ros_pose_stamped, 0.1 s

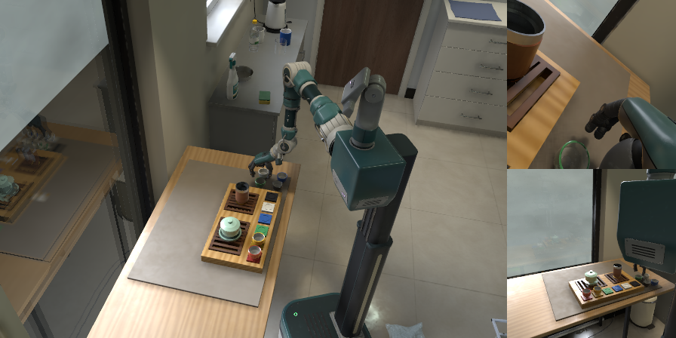R 234 -497 84, 1 0 -100, 90 -44 1, 55, tips 15 11 124, 24 82 126, 6 82 125, -10 41 65, -21 39 59. Base. Camera 703 1066 1538, -20 -73 -66, -97 23 4
pose: {position: {x: 0.2342, y: -0.4971, z: 0.0842}, orientation: {x: 0.849, y: 0.528, z: 0.002, w: 0.004}}
gripper: {position: 0.0555}
thumb: {thumb_x: 0.0152, thumb_y: 0.0113, thumb_z: 0.1245}
index: {index_x: 0.0236, index_y: 0.0820, index_z: 0.1256}
middle: {middle_x: 0.0063, middle_y: 0.0816, middle_z: 0.1252}
ring: {ring_x: -0.0099, ring_y: 0.0407, ring_z: 0.0654}
little: {little_x: -0.0211, little_y: 0.0390, little_z: 0.0594}
base: {forward: 0.0000, left: 0.0000, turn_left: 0.000}

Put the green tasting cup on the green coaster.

pose: {position: {x: 0.2338, y: -0.4976, z: 0.0766}, orientation: {x: 0.849, y: 0.529, z: 0.002, w: 0.004}}
gripper: {position: 0.0557}
thumb: {thumb_x: 0.0153, thumb_y: 0.0108, thumb_z: 0.1244}
middle: {middle_x: 0.0059, middle_y: 0.0818, middle_z: 0.1252}
ring: {ring_x: -0.0099, ring_y: 0.0407, ring_z: 0.0648}
little: {little_x: -0.0214, little_y: 0.0391, little_z: 0.0587}
base: {forward: -0.0001, left: 0.0000, turn_left: 0.000}
